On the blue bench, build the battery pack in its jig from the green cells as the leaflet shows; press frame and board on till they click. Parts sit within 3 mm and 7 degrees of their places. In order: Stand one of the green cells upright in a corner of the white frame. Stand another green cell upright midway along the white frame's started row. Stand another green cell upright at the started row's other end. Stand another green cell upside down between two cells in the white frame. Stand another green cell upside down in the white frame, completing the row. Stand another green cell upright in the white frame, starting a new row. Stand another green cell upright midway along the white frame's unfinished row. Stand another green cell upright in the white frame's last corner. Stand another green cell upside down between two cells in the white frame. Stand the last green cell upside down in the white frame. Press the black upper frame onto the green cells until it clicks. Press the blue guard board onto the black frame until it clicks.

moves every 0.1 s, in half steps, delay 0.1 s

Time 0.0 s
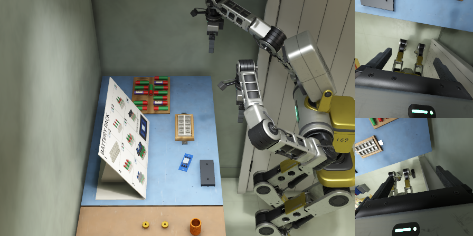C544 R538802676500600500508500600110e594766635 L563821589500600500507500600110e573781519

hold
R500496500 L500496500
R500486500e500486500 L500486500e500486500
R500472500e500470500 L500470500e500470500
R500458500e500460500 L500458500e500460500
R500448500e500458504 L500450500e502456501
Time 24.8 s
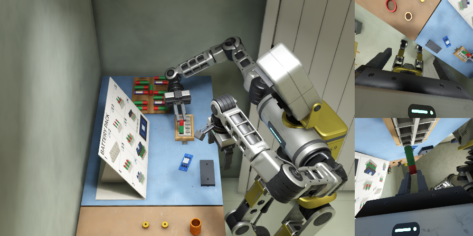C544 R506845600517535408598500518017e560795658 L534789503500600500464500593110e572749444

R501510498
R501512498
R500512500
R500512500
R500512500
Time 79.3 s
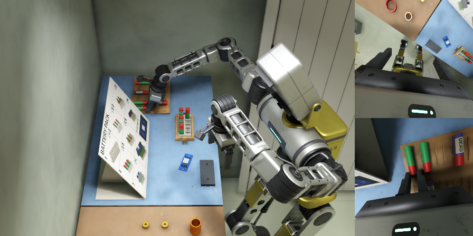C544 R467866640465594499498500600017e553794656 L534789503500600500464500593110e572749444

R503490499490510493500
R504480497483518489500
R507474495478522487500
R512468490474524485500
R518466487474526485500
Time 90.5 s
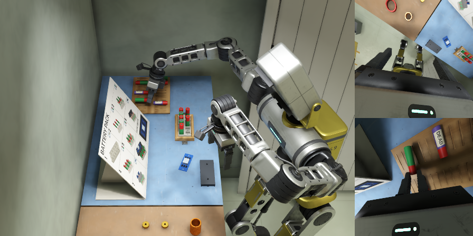C544 R470858646477596484523522595017e554794656 L534789503500600500464500593110e572749444

R533460470474526485500e522514504
R537462467474526485500
R539460461474526485500
R542462461474526485500
R545460460474524485500
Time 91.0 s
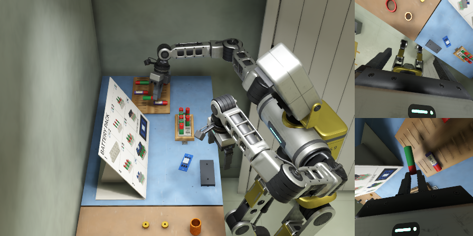C544 R480847637484593465549538578017e562797658 L534789503500600500464500593110e572749444

R547462459474524485500
R546464456474526485500
R546464456474526485500e538526504
R546466456472526484500
R546470456472526484500
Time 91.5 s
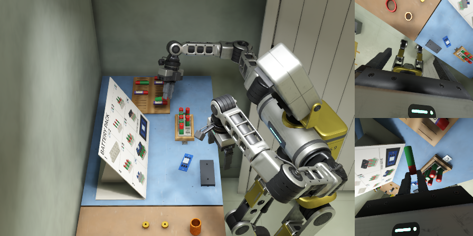C544 R492837625486584448571545554017e572803660 L534789503500600500464500593110e572749444

R546472456475524483500
R545474455474524485500
R544480457474526485500
R540484460474526485500
R537488462474526485500e549526491
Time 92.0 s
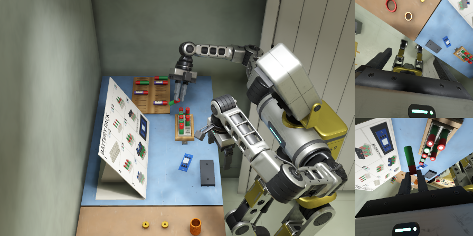C544 R505831613483572432587543523017e585808659 L534789503500600500464500593110e572749444

R534492463474524485500
R530498466474524485500
R524506470474526485500
R520512474474526485500
R514518476474526485500e543522481
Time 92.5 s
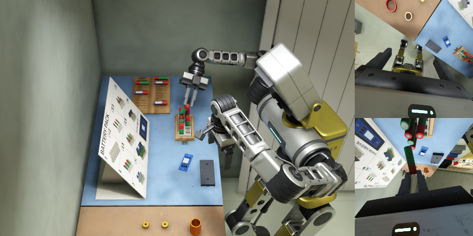C544 R513830604474557422594532492017e598813655 L534789503500600500464500593110e572749444

R508526479474526485500e541524480
R503534486474526485500e536518482
R498538490474524485500e529496492
R493540492476524486500e521480499
R491542496478524487500e513484500
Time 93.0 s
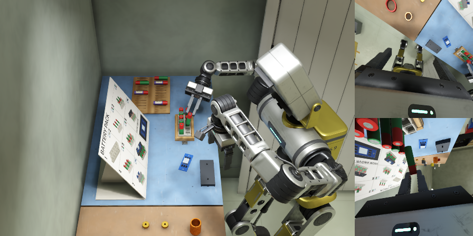C544 R514838599462541417592513464017e607814652 L534789503500600500464500593110e572749444

R491540500479522488500
R493528501487514491500
R496512500
hold
R500500500500500500500
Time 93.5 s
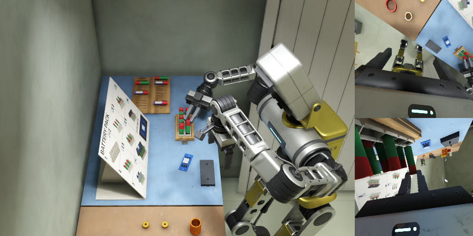C544 R512846599454534418587500451017e608815652 L534789503500600500464500593110e572749444

hold
R502502501
R502506501
R500510500
R500510500
R500510500
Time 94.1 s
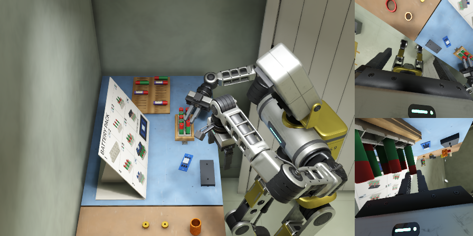C544 R512847599454534418587500451017e608816651 L534789503500600500464500593110e572749444

R500512500e499496502
R500512500e496492504
R500512500e495490506
R500508500e500492504
hold
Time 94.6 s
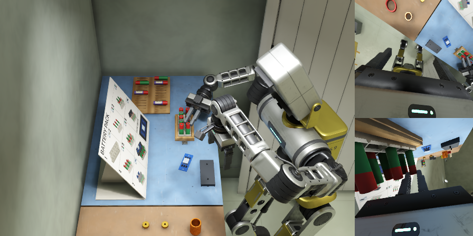C544 R512850599454534418587500451017e607815652 L534789503500600500464500593110e572749444

hold
R500500500500500500510
R500500500500500500506
hold
hold
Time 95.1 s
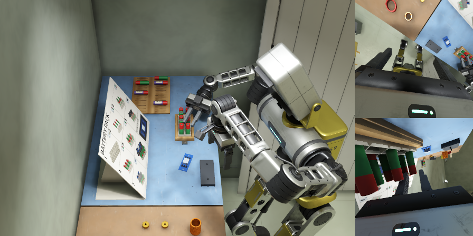C544 R512850599454534418587500451023e607814652 L534789503500600500464500593110e572749444

hold
R501496503505496503500
R503492504514486507500
R504486509520480510500
R504482515523476512500
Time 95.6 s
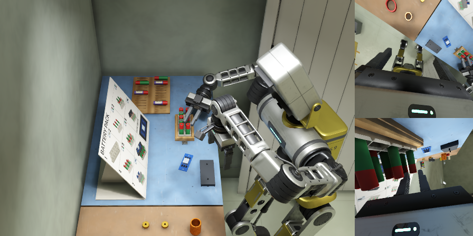C544 R513849600458538418590506457023e605812654 L534789503500600500464500593110e572749444

R504482524527474513500
R501482530527474513504
R498482535525474512500
R498482539527472513500
R495484547527474513500
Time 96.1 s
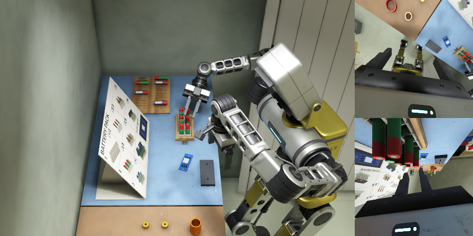C544 R513844608472554420595525483027e599806657 L534789503500600500464500593110e572749444

R493486550525474512500e471492508
R491490554525474512500
R488492556527474513500
R487494558528474512500
R485496562528474512500
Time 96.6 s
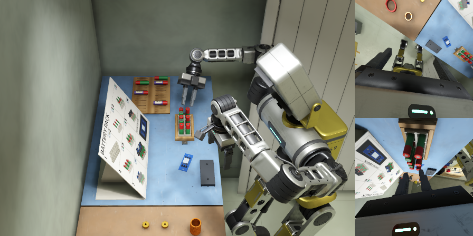C544 R511841622483570430592537515027e591803659 L534789503500600500464500593110e572749444

R483498565527474513500
R484502568527474513500e471492504
R484504568527474513500e470496503
R481506569527474513500e472494502
R480508571527474513500e472490502
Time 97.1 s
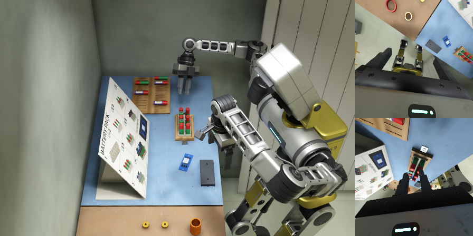C544 R506841640489584446580540546027e583800660 L534789503500600500464500593110e572749444

R480510571527474513500e472488502
R479512570528474512500e473492500
R479514570528474512500
R479514570527474513500
R480516568527474513500
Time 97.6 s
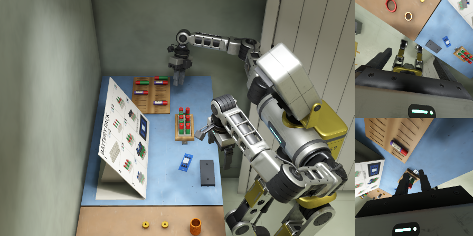C544 R501844659490593466560533572027e576798660 L534789503500600500464500593110e572749444

R479516565527474513500
R480516564527474513500
R483518561527474513500
R482518558527474513500
R481518555527474513500
